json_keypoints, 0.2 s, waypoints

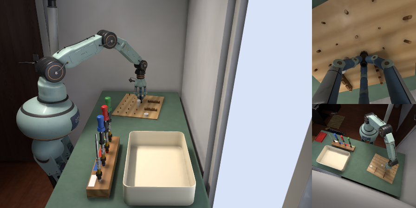R 460 429 61, 0 0 -100, 86 50 0, 12, tips 0 -14 146, 11 6 146, -14 8 147. Base. Camera 525 -1290 776, 3 91 -41, 100 -2 3
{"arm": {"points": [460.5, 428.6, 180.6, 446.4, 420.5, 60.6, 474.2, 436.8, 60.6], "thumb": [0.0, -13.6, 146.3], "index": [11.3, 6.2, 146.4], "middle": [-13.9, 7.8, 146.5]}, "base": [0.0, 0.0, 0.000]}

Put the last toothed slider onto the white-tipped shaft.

{"arm": {"points": [460.5, 428.6, 180.7, 451.7, 423.6, 60.7, 469.0, 433.7, 60.7], "thumb": [0.0, -7.3, 143.4], "index": [4.3, 2.2, 142.5], "middle": [-5.5, 3.3, 142.4]}}
